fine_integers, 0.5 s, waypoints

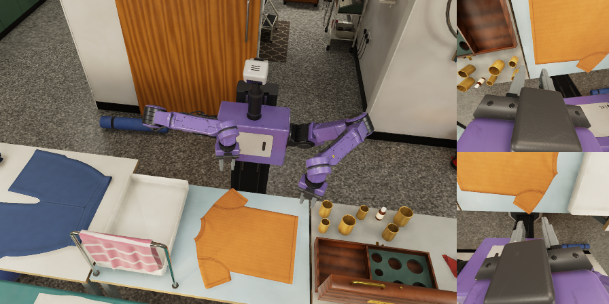R 329 -85 1094, 0 0 -100, 21 -98 1, 36. L 464 250 1100, 0 0 -100, -36 -93 0, 32. Base. Camera 1273 44 2215, -67 -9 -73, -14 99 1
32856,-8451,109442,31186,3347,28,3594,46397,24975,110001,-30896,5689,-60,3154,0,0,0

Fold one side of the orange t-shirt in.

31749,-5905,101283,30090,8944,-41,3594,42100,24188,101556,-27680,14820,-85,3154,7,0,-1
